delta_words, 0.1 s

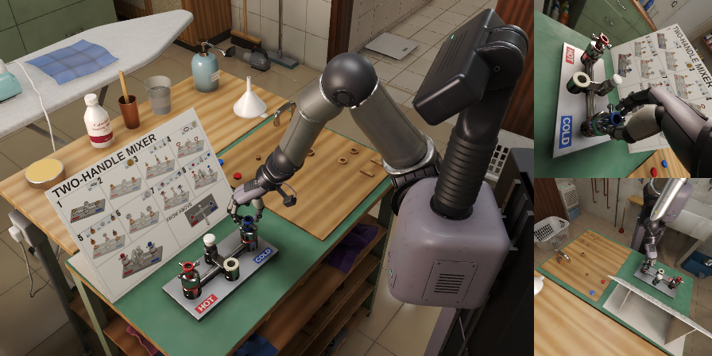R -54 885 837, 0 100 0, -100 0 -4, 27, tips 13 19 105, 20 59 105, 5 59 105, -8 34 55. Base. Camera 1000, -1 67 74, 100 1 0

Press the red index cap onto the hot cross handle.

R left 1 up 12 away 11 close 1t500500500i500501500m500500500r500500500 B500500500
